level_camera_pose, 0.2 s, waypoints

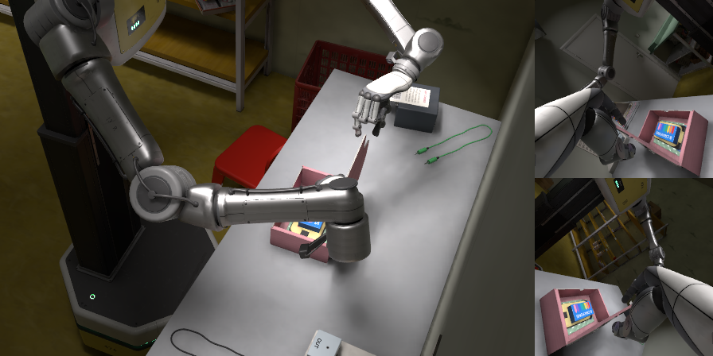R 173 1070 884, 22 86 45, -27 -39 88, 24, tips 14 23 134, 16 78 135, 7 47 80, -11 44 71. L 268 1069 1114, -15 86 -48, 79 39 46, 24, tips 14 -23 134, 17 -78 136, 7 -47 80, -11 -44 71. Base. Camera 2152, 2 74 67, 100 -3 0
R543767471522586545473461588024t500500500i500500500m500500500r500500500 L567767529485586452579539546024t500500500i500500500m500500500r500500500 B500500500

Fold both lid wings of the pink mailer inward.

R543768471522586545473461588024 L567768528485586452579540546023
